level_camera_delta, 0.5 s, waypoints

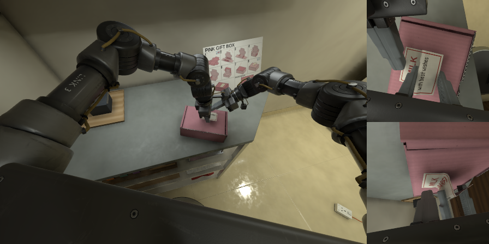R 150 537 473, -77 64 -5, 8 1 -100, 0. L 125 543 422, 27 96 7, -19 12 -97, 36. Base. Head 11 54. Camera 653, 0 81 58, 100 0 0

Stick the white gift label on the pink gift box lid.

R493508499500500500500 L500501501501500500491 B500500500 E499500
